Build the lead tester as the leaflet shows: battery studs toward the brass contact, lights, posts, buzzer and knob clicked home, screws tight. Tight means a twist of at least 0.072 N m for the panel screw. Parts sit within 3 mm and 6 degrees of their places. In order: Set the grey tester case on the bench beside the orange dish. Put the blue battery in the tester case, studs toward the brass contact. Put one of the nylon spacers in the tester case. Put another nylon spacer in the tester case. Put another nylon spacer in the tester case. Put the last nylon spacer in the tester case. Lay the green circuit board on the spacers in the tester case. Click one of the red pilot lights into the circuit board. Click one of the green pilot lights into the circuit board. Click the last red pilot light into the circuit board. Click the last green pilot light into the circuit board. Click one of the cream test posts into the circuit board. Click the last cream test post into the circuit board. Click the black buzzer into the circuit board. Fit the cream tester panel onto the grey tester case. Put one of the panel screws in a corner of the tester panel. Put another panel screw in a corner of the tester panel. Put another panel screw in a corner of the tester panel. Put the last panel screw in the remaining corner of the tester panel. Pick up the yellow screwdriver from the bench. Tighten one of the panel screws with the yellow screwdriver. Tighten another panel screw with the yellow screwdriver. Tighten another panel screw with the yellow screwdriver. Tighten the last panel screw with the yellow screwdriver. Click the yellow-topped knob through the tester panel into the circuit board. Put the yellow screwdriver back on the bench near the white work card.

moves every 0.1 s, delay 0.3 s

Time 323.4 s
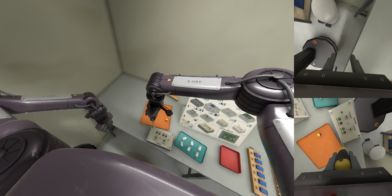C551 R511641323500600499446499416033e569544287 L435668317500600500523500597043e381557286 E520550

R501498498500445500500
R501499499500444500500
R500499499500444500500e492491498
R500499499501445501500e497498500
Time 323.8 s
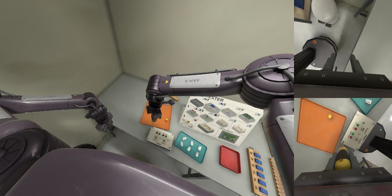C551 R511642323500600500528500404033e565536286 L435668317500600500523500597043e382557286 E520550

R501499498501445501500e499500500
R501499498501445500500e499500500
R501499499500445500500e497502501
R500499499500444500500e499502501
